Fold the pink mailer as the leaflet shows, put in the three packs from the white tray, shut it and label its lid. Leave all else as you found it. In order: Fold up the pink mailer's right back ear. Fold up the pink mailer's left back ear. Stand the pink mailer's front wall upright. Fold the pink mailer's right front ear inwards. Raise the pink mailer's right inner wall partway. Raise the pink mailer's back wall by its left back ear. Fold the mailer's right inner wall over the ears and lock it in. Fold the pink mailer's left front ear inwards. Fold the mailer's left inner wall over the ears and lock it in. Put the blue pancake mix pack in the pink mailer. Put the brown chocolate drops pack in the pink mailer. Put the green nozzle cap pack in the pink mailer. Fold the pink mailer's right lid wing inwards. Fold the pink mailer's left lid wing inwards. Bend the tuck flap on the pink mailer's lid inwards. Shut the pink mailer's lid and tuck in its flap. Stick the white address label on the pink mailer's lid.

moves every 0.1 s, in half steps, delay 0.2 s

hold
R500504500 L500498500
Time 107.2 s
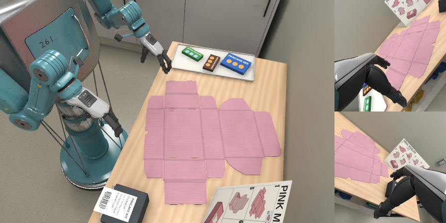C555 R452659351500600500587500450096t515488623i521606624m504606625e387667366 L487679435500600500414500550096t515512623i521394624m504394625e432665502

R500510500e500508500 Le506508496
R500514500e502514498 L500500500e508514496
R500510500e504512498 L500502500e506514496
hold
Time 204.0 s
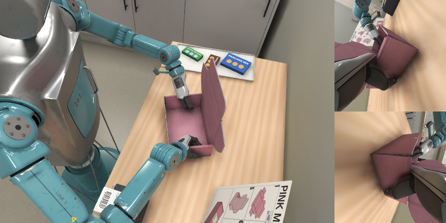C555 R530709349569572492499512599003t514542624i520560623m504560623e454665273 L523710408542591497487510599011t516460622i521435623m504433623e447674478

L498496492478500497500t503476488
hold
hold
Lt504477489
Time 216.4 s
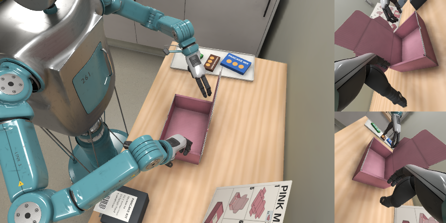C555 R507686333508600497572497570045t515517624i521576625m504577625e425649284 L534688417524597501459509591096t515513623i521394624m504393625e483668499

R498500494 L511500528496462510500
L513500528496462510500
L515500529496462510500
L515502531496464508500
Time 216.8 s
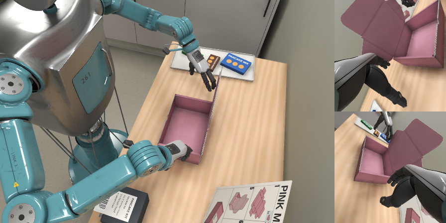C555 R506685331501600501578498562045t515517624i521576625m504577625e424649283 L536688423516599504435508576096t515513623i521394624m504393625e481669499

L517502531496464508500
L521502533496462508500
L523502533496462508500
L523502533496462506500
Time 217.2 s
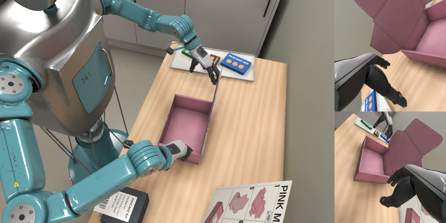C555 R506685331502600501578498562045t515517624i521576625m504577625e424649283 L539688429509600503417506555096t515513623i521394624m504393625e480670499

L527502533496462504500
L531504533498462504500
L533504535498462504500
L537504537498462502500
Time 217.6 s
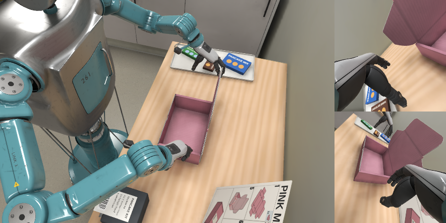C555 R506685331502600501578498562045t515517624i521576625m504577625e424649283 L544689437504600502405503530096t515513623i521394624m504393625e481671497

L543506538500462502500
L547506538500460500500
L547508538500460500500
L547508538500462500500
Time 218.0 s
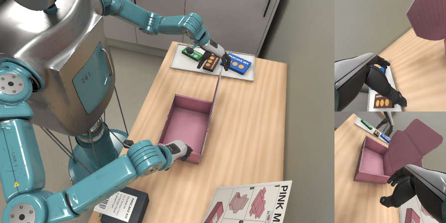C555 R506685331502600501578498562045t515517624i521576625m504577625e424649283 L553690444501600501400501502096t515513623i521394624m504393625e483671493

L547506538502462500500
L549506538502462498500
L549508538500462498500
L549508540500460500500
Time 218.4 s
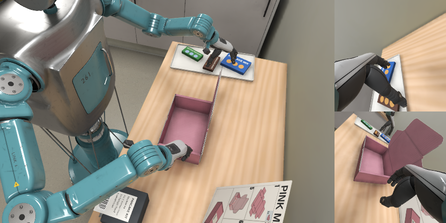C555 R506685331502600501578498562045t515517624i521576625m504577625e424649283 L563691452500600502404501473096t515513623i521394624m504393625e487670488

L547506540500460500500
L547506538502462498500
L547508538502462498500
L549508538500462500500
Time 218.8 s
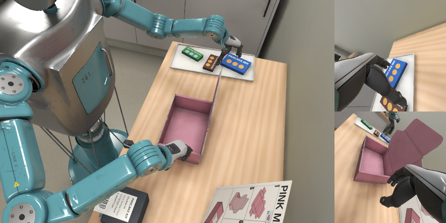C555 R506685331502600501578498562045t515517624i521576625m504577625e424649283 L573693461500600502415501447096t515513623i521394624m504393625e493667482

L549508538500462500500
L541514531500468498500
L531520525502476498500
L515516515502486498500
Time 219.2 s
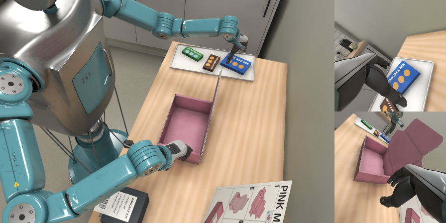C555 R506685331502600501578498562045t515517624i521576625m504577625e424649283 L583695469499600502433501426096t515513623i521394624m504393625e500660474

L506506504
hold
L500500500
hold
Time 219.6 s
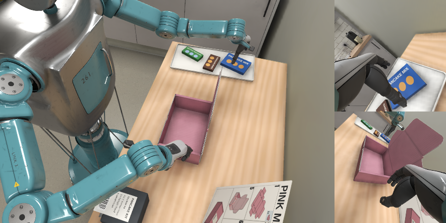C555 R506685331502600501578498562045t515517624i521576625m504577625e424649283 L586697471500600502440502420096t515513623i521394624m504393625e501658472

hold
hold
L498498500
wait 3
L498526498
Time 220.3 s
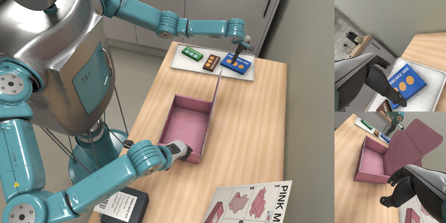C555 R506685331502600501578498562045t515517624i521576625m504577625e424649283 L586697471500600502440502420096t515513623i521394624m504393625e501658472

L498548498
L498552498
L500540500
L500532500
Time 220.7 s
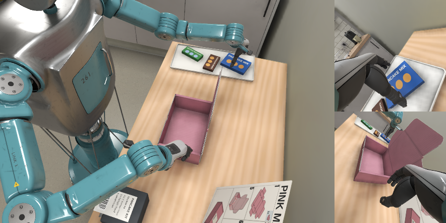C555 R506685331502600501578498562045t515517624i521576625m504577625e424649283 L585704471500600502440502420096t515513623i521394624m504393625e500660471

L500526500
L500516500
hold
hold
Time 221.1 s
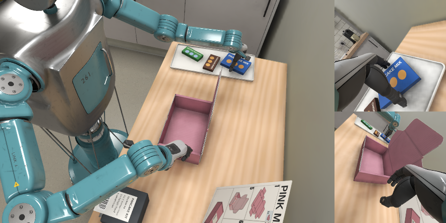C555 R506685331502600501578498562045t515517624i521576625m504577625e424649283 L585710471500600502440502420096t515513623i521394624m504393625e499661470

L500500500
hold
Lt500490501i500505501m500505500
hold
Lt500491501i500505501m500505500
Lt500493500i500506500m500505500
Lt500493500m500505500
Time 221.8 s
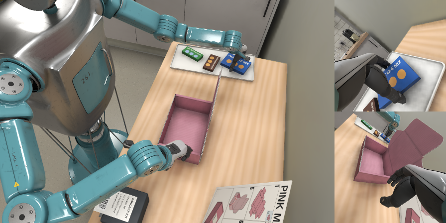C555 R506685331502600501578498562045t515517624i521576625m504577625e424649283 L585710471500600502440502420091t515504624i521399625m504398625e499661470

Lt500499500i500499500m500505500
Lt500496501i500503501m500501500
Lt500493501i500507501m500502500
Lt500487501i500510501m500503500
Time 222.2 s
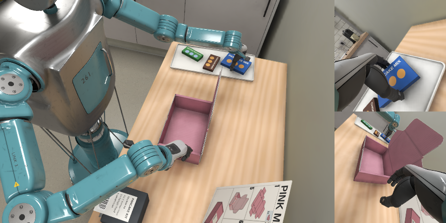C555 R506685331502600501578498562045t515517624i521576625m504577625e424649283 L585710471500600502440502420086t516502624i521400625m504401625e499661470

Lt500486500m500504500
Lt500486501
hold
L500500500
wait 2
L498468498
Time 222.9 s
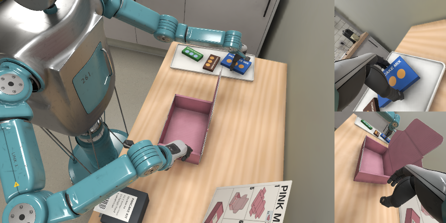C555 R506685331502600501578498562045t515517624i521576625m504577625e424649283 L585710471500600502440502420084t515500624i521402625m504401625e499661470

L494436496500502500500
L475430481500512500500
L451444464500524502500
L434462452500534502500e462538545
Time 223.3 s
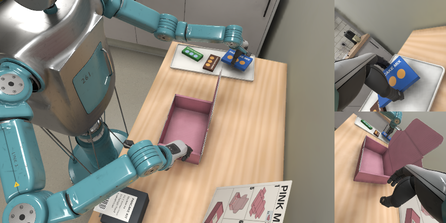C555 R506685331502600501578498562045t515517624i521576625m504577625e424649283 L583700469500600502437502422083t515500624i521402625m504401625e498662473

L426476447500538500500e458538545
L422484443500538502500e459534537
L422484443500538502500
L422484443500540502500
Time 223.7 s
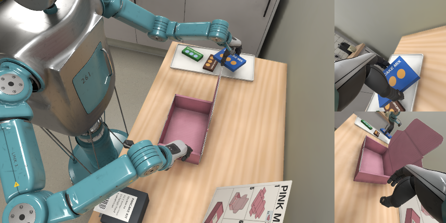C555 R506685331502600501578498562045t515517624i521576625m504577625e424649283 L568694459501600502419502441083t515500624i521402625m504401625e490670482

L422486443500540502500
L422484441500540502500
L422484437500538502500
L424486429500538502500t502487501i499509502
